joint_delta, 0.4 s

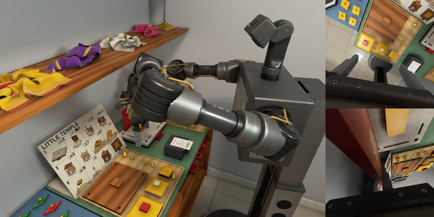R joints 85 18 -127 21 -34 65 -127, 744 -288 169, 15 60 -79, -97 25 0, 12. L joints 117 21 -101 102 -84 24 170, 506 149 354, 0 0 -100, 0 -100 0, 110. Torso joints 778. Base. Camera 295 819 884, 16 -84 -51, -98 -19 0

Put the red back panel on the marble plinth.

R494502506503501489495488 B500500500
